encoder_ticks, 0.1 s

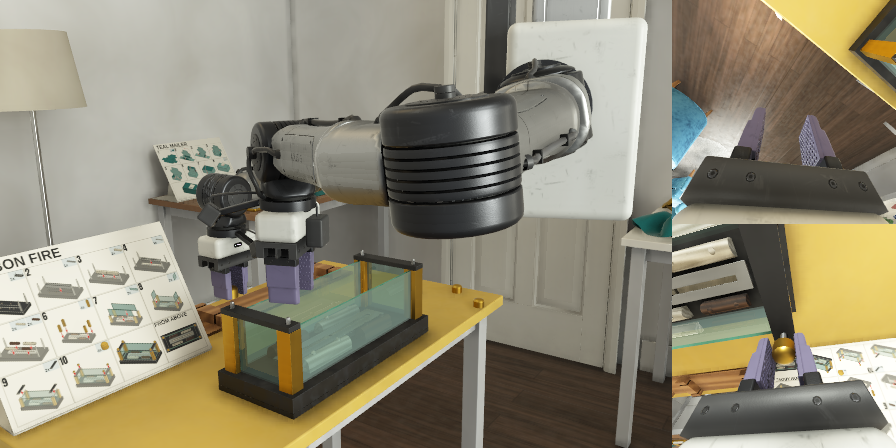R joints 70 -2 -82 64 68 -88 87, 558 88 998, 0 0 -100, 38 93 0, 26. L joints 77 82 -84 135 85 -87 52, 340 361 1109, 0 0 -100, -1 -100 0, 44. Torso joints 458. Base. Camera 74 1080 1369, 27 -94 -23, -96 -27 -3
2843,2030,1113,2777,2827,1042,3035,26,2930,2987,1097,3588,3010,1062,2645,44,458,0,0,2048

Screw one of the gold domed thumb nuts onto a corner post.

2839,2031,1112,2776,2824,1045,3034,1,2930,2987,1097,3588,3010,1062,2645,44,458,0,0,2048
